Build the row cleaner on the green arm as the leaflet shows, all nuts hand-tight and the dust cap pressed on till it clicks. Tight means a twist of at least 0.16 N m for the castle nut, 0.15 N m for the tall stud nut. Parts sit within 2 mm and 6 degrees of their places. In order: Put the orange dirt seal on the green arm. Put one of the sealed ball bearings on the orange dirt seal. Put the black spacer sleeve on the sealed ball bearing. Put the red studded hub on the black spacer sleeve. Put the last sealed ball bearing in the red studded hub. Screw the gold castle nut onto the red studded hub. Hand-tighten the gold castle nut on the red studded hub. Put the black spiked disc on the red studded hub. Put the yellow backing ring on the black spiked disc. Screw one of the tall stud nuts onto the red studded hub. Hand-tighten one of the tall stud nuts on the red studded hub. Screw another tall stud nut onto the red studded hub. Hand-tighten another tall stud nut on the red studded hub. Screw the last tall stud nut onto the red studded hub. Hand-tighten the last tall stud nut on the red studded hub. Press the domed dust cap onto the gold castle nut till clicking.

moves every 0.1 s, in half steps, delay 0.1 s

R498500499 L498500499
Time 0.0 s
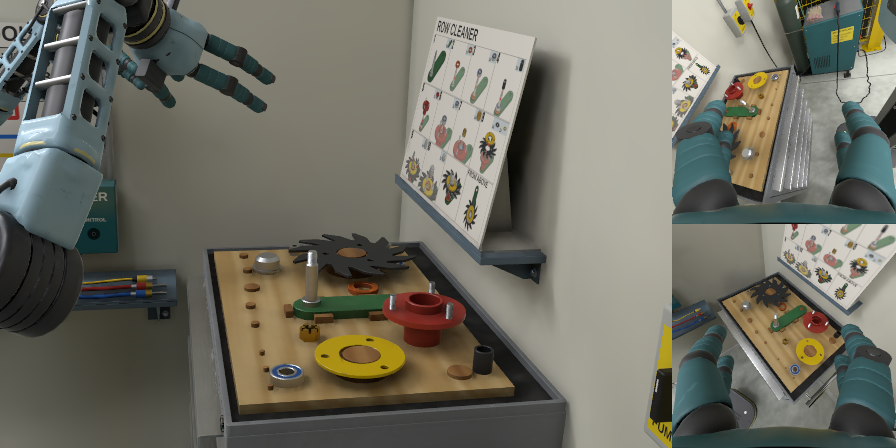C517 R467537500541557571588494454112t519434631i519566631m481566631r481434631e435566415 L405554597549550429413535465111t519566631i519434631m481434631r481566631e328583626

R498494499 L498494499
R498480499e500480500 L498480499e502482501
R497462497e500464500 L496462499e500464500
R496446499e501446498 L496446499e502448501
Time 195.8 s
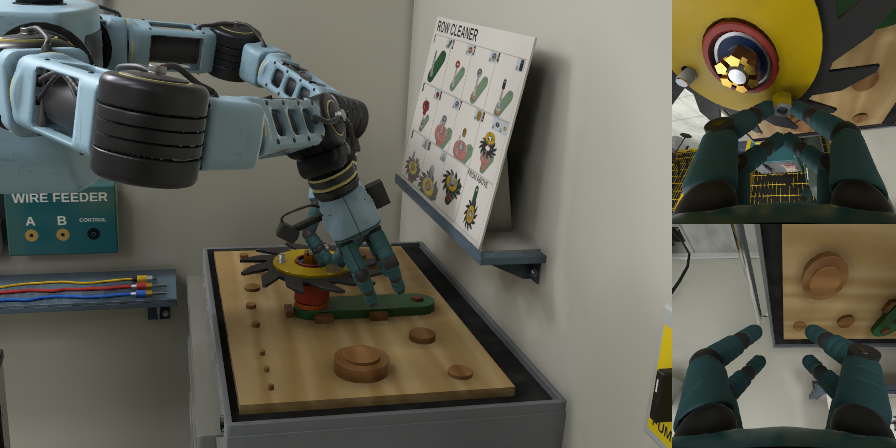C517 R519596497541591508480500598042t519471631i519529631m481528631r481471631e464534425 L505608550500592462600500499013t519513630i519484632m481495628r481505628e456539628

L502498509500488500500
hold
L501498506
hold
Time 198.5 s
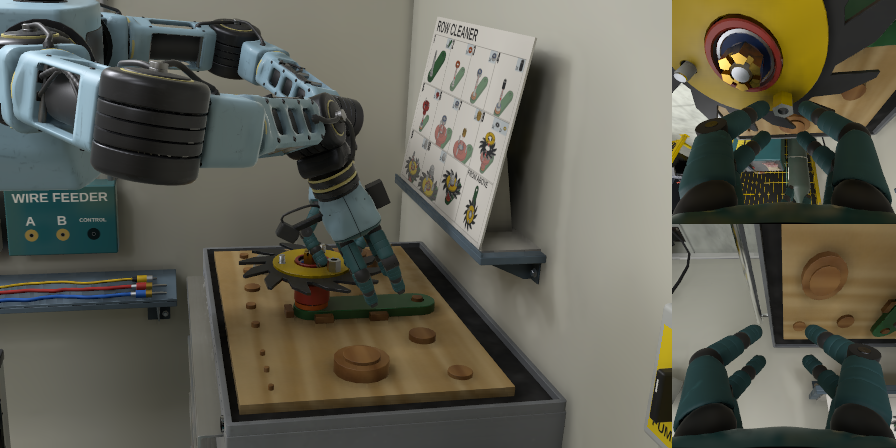C517 R519596497541591508480500598042t519471631i519529631m481528631r481471631e463534425 L506608551504592461599500510028t519522631i519478631m481478631r481522631e455538629

R464500536 L498452518502490498500m500501500
R453500550 L496442548502472498500
R454498548 L491452584500450500500e452462566
R466498536 L490466620500428500500e432464582
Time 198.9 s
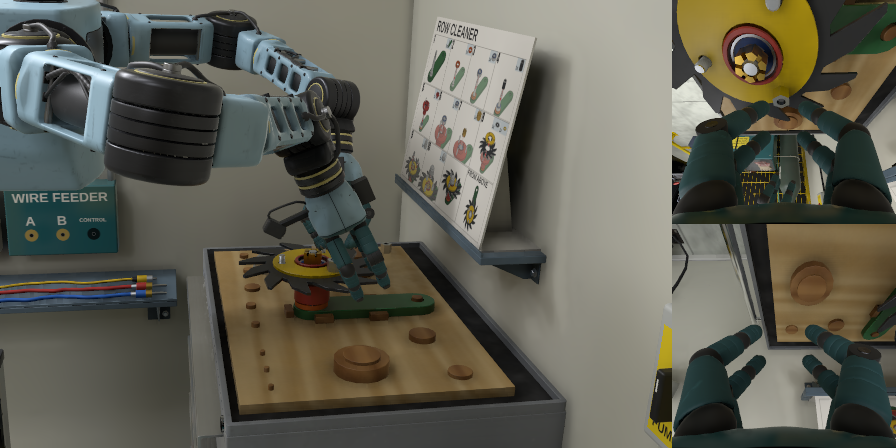C517 R514597503542591508480500598042t519471631i519529631m481528631r481471631e466534427 L506601556509593463598499521028t519522631i519478631m481478631r481522631e453534632

L487482644500414500500e415474589
L486500656500406500500e410486580
L486516658500404500500e408498571
L486534656500402500500e417508555
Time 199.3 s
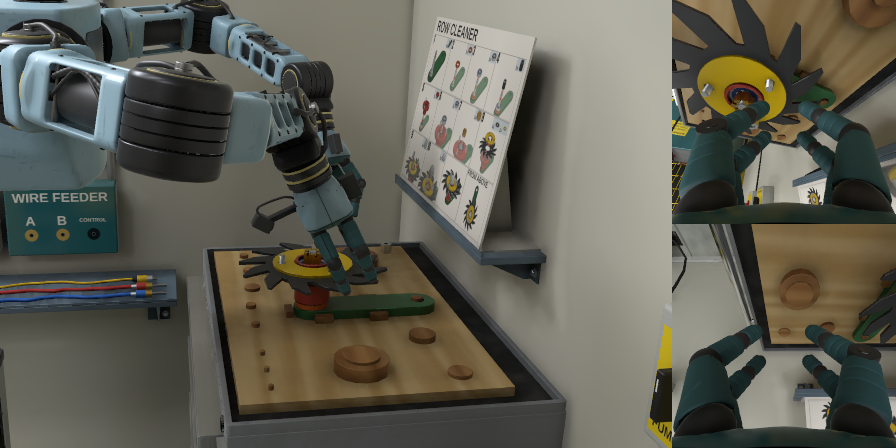C517 R511596507542591508480500598042t519471631i519529631m481528631r481471631e468535429 L504598581527592472574499567028t519522631i519478631m481478631r481523631e439529647

L485548654500402500500e423518546
L485556654500404500500e434520533
L483560654500404500500
L481560651502404500500
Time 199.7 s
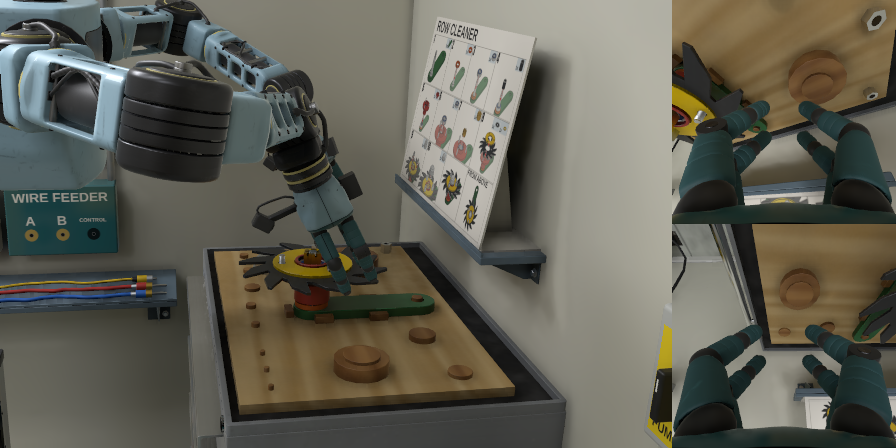C517 R511596506541591508480500598042t519471631i519529631m481528631r481471631e468535429 L503606609538592491525500597028t519522631i519478631m481478631r481523631e424531656

L481558645502408500500
L482550627502420500500
L484540601502436500500
L490526561502460500500
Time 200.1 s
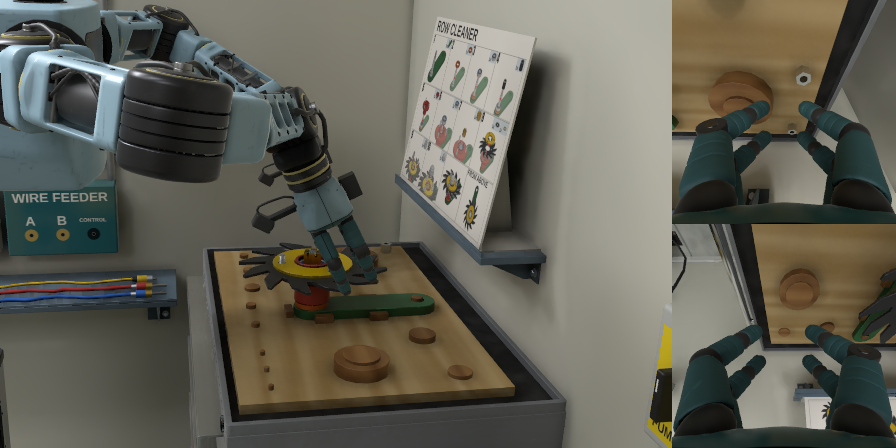C517 R511596507541591508480500598042t519471631i519529631m481528631r481471631e468535429 L500615631538592509477500597028t519522631i519478631m481478631r481523631e417535659

hold
hold
hold
L496498499
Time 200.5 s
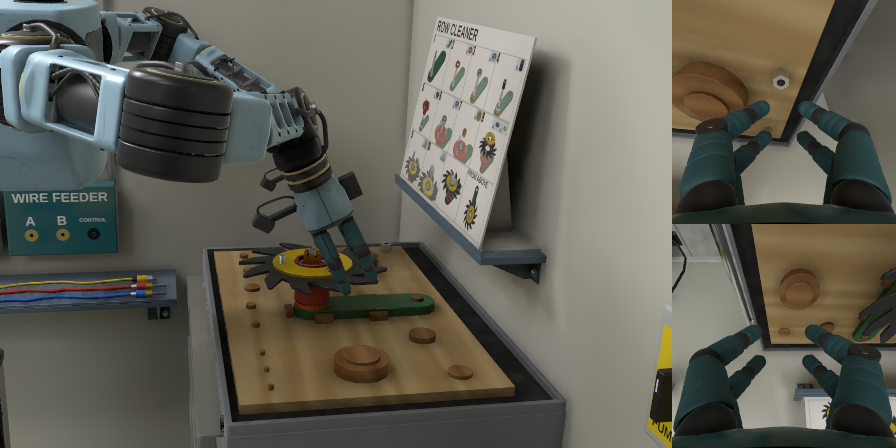C517 R511596507541591508480500598042t519471631i519529631m481528631r481471631e468535429 L499618639535592516461499592028t519522631i519478631m481478631r481523631e416536660

L498502500
L500516498
L503534496498498500500
L503544495e522510492
L501548494e524510491
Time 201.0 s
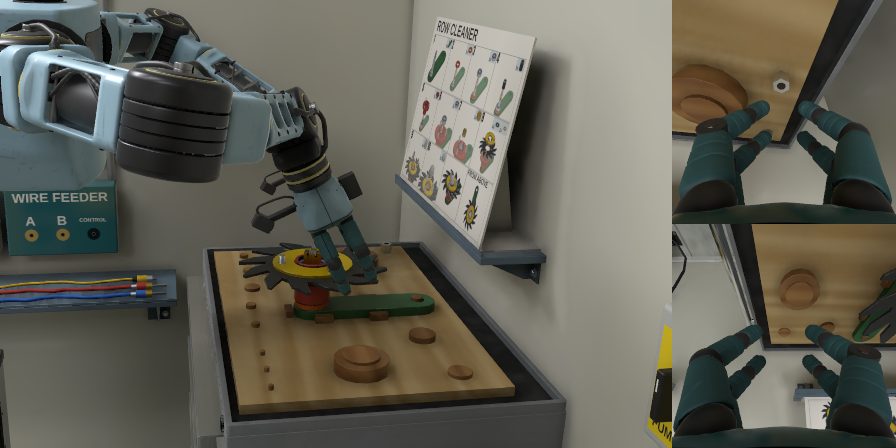C517 R511596507541591508480500598042t519471631i519529631m481528631r481471631e468535429 L499621639535592516460499592028t519522631i519478631m481478631r481523631e417537659

L499544496500498500500
L498536498t500494500i500506500m500505500r500495500
L496522499t500489500i500511500m500511500r500489500
Lr500489500
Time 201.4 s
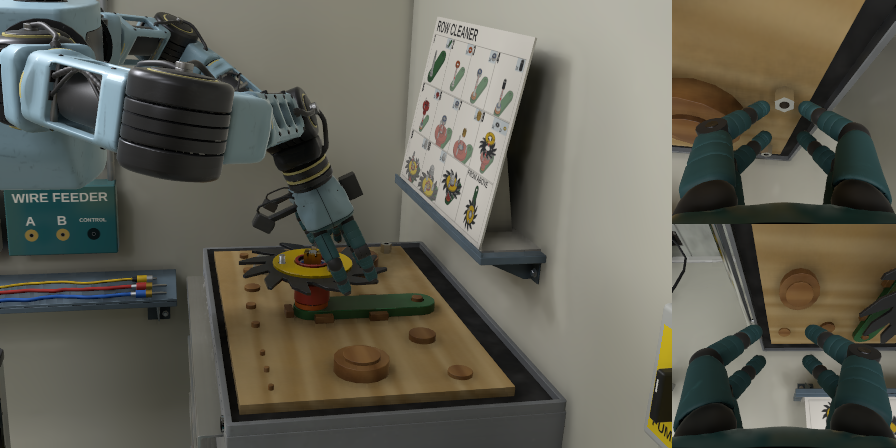C517 R511596506541591508480500598042t519471631i519529631m481528631r481471631e468535429 L500629638535592516459500591026t519521631i519479631m481479631r481522631e421539658

Lt500497499i500506498m500505499r500494499
Lt500494497i500513495m500508496r500491496
Lt500490494i500520490m500514492r500486492
Lt500489495
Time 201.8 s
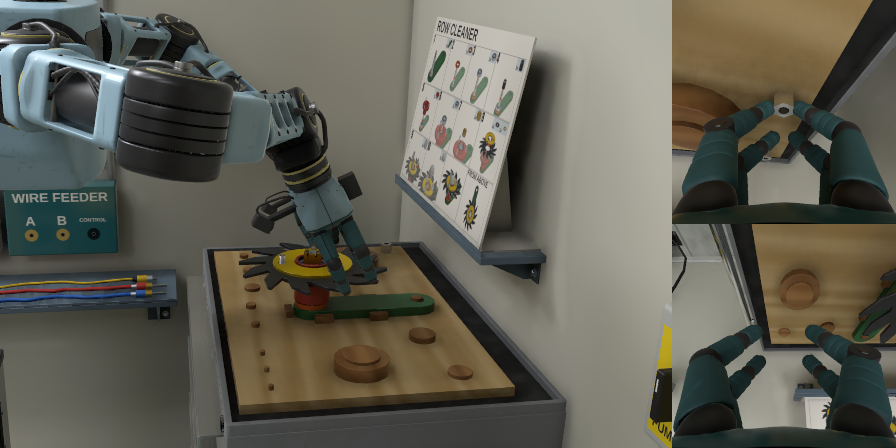C517 R511596506541591508480500598042t519471631i519529631m481528631r481471631e468535429 L500630638535592516459500591015t519515631i519484632m481488630r481513631e421540658

Lt500487495i500520491m500511495r500489495
Lr500491496
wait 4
L498498498
hold
hold
hold
L498480498
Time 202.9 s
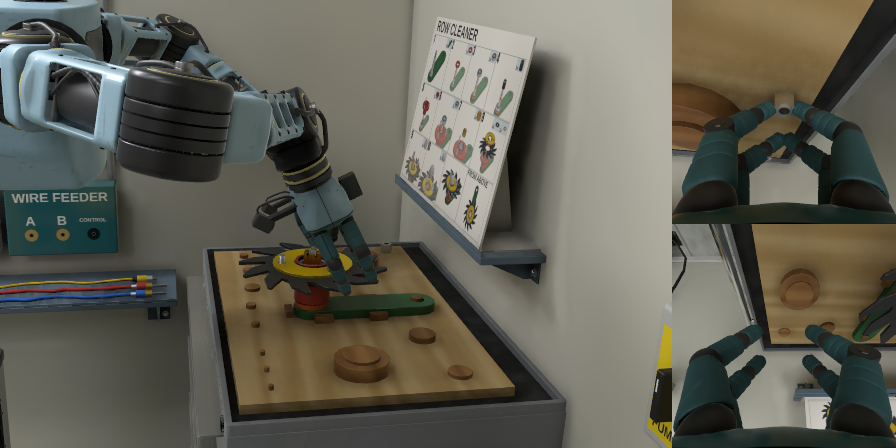C517 R511596506541591508480500598042t519471631i519529631m481528631r481471631e468535429 L500630638535592516459500591013t519515630i519485631m481495627r481506627e421540658

L499462496500496498500
L495450485500482498500
L490446467500464500500
L485444444500440500500
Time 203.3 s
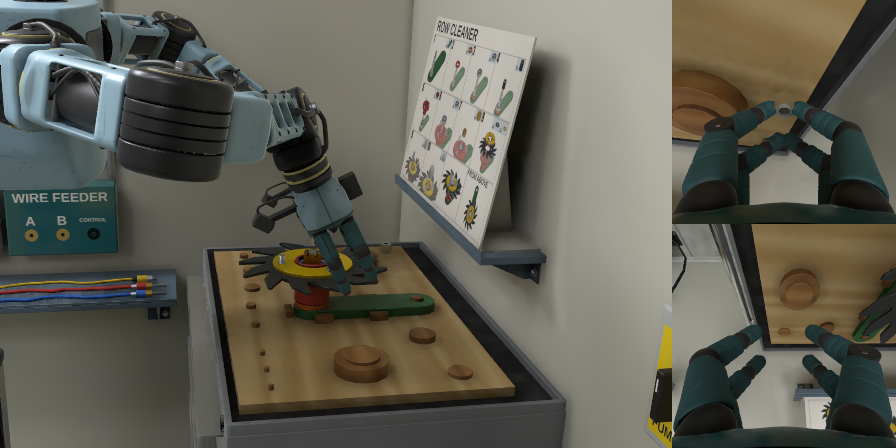C517 R511596507541591508480500598042t519471631i519529631m481528631r481471631e468535429 L499624637534592518454500589013t519515630i519485631m481495627r481506627e420538658

L481442421500416500500e562486474
L475440401500398500500
L471442390500386500500
L467448381500380500500
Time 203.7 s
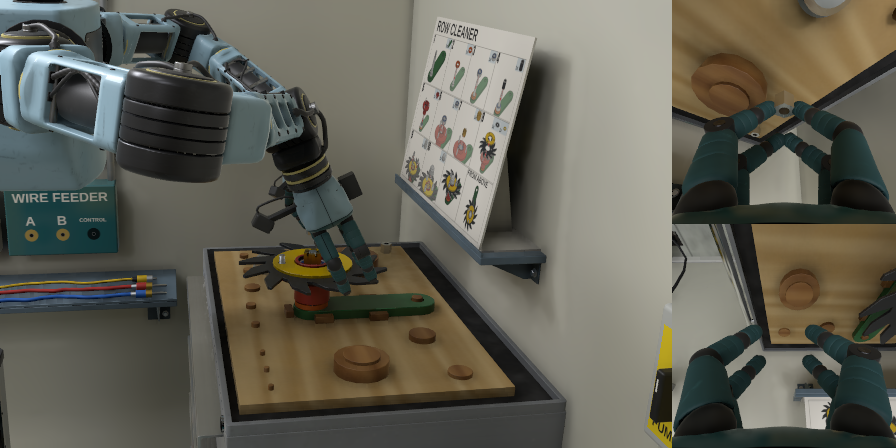C517 R511596507541591508480500598042t519471631i519529631m481528631r481471631e468535429 L496616626524592530421501561013t519515630i519485631m481495627r481506627e428537655

L464456374500378500500e603508417
L463462370500378502500e593510413
L464466366500378502500
L465468362498378500500e569508414
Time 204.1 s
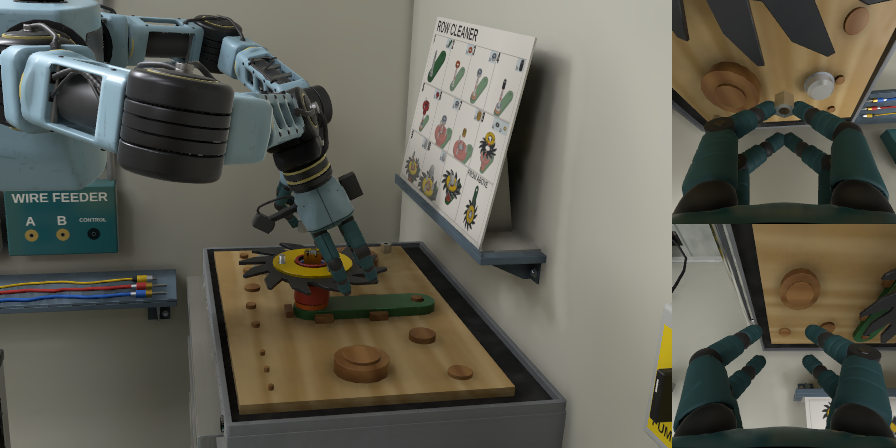C517 R511596506541591508480500598042t519471631i519529631m481528631r481471631e468535429 L490607602495592538401501484013t519515630i519485631m481495627r481506627e445537642

L465470360498378500500e558500418
L465470360498378500500e545498428
L466470365498382502500
L471474380498398502500
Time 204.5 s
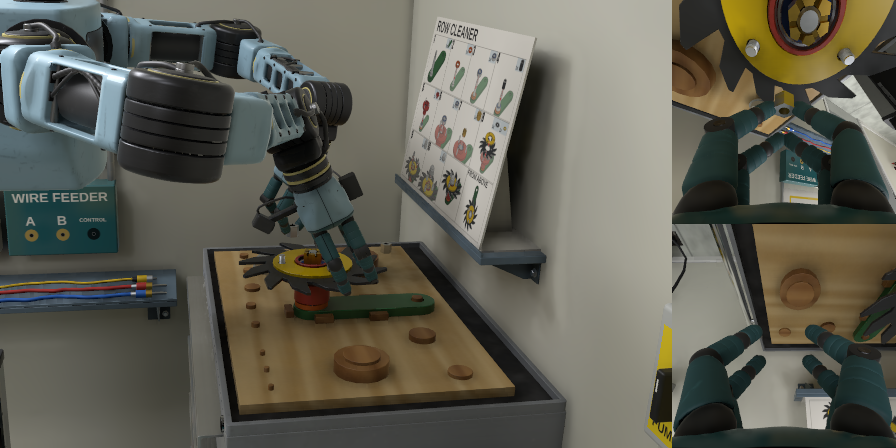C517 R511596506541591508480500598042t519471631i519529631m481528631r481471631e468535429 L484601577471593524438501421013t519515630i519485631m481495627r481506627e456538628

L479478404498418502500
L485488442498448502500
L491494474
L495498493
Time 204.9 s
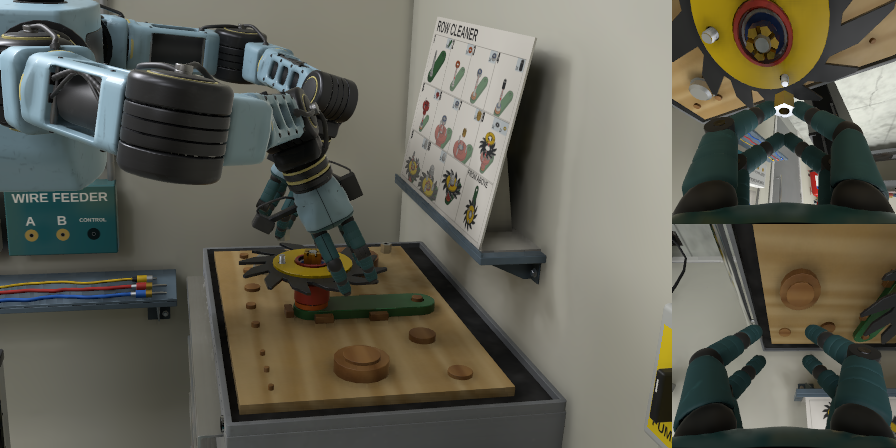C517 R511596506541591508480500598042t519471631i519529631m481528631r481471631e468535429 L481598562463593509477501403013t519515630i519485631m481495627r481506627e459540621

L498498500500498500500
hold
hold
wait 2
L495500503
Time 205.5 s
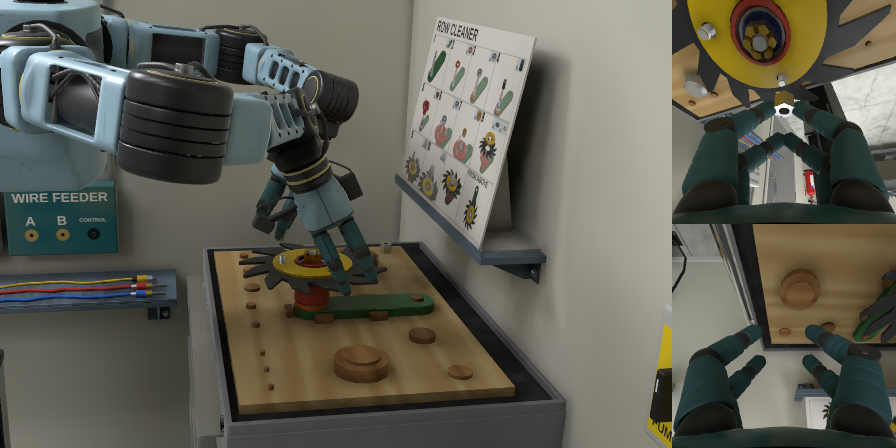C517 R511596506541591508480500598042t519471631i519529631m481528631r481471631e468535429 L480598561463592508481501402013t519515630i519485631m481495627r481506627e459540621

hold
hold
hold
L497514504
L499528506498500500500
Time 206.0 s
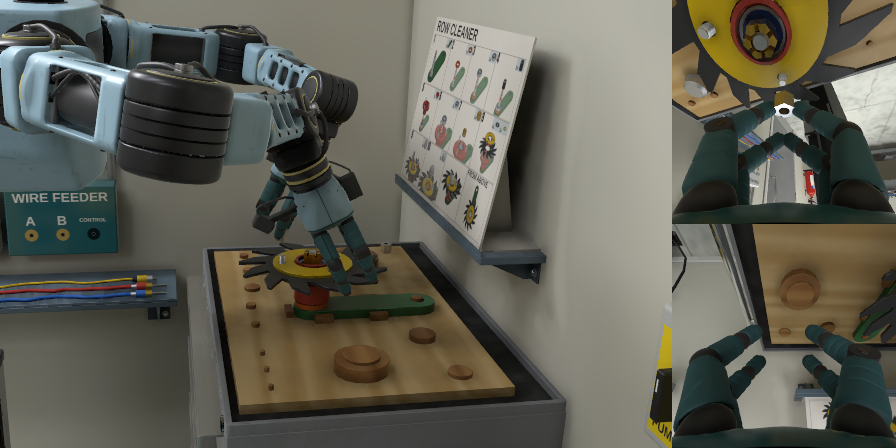C517 R511596506541591508480500598042t519471631i519529631m481528631r481471631e468535429 L480598561463592508481501402013t519515630i519485631m481495627r481506627e459540621

L499536506
L499532506
L497526504
L498520502
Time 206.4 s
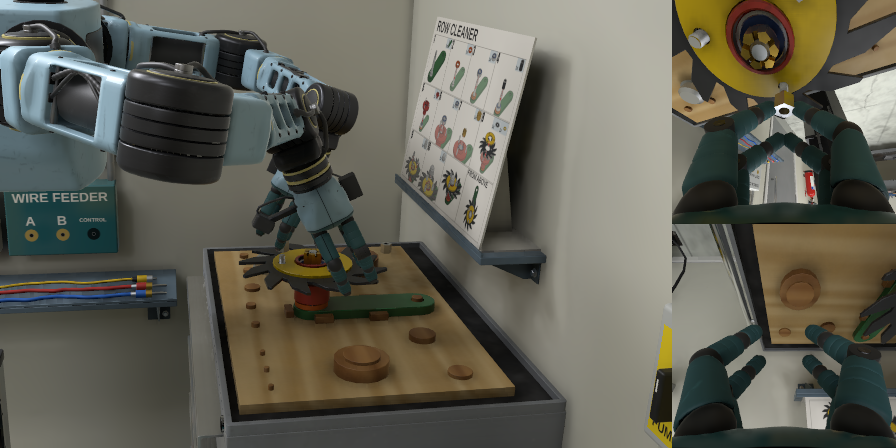C517 R511596506541591508480500598042t519471631i519529631m481528631r481471631e468535429 L480603562462592507481500402013t519515630i519485631m481495627r481506627e459543621

L498516502
L496514501
hold
hold
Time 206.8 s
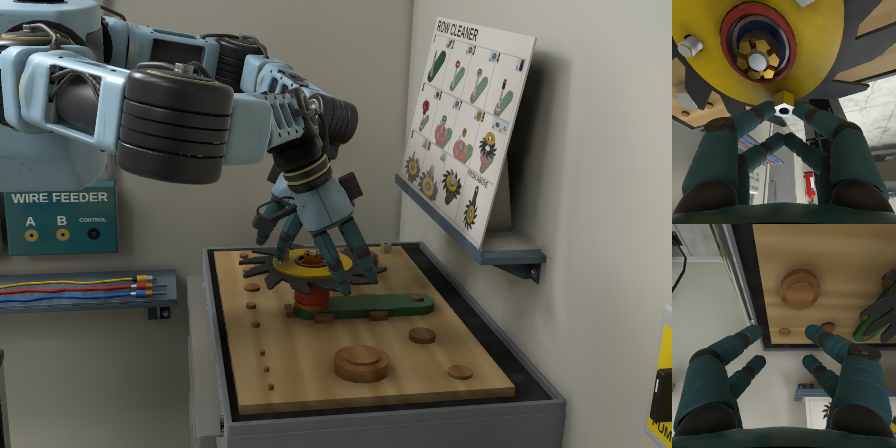C517 R511596506541591508480500598042t519471631i519529631m481528631r481471631e468535429 L480607562463592507481500402013t519515630i519485631m481495627r481506627e458544621

hold
L499502506500546500500
L502502511500592498500e515484468
L503502513500624498500e518478461
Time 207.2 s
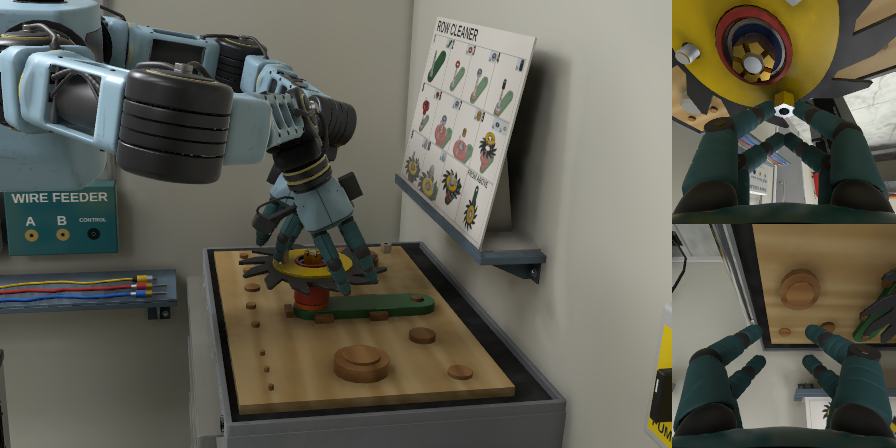C517 R511596506541591508480500598042t519471631i519529631m481528631r481471631e468535429 L481607562464593512467500406013t519515630i519485631m481495627r481506627e459544620

L505502513502632500500e515476466
L508502510502634500500e511474476
L508502510502636500500
L511502506502636500500
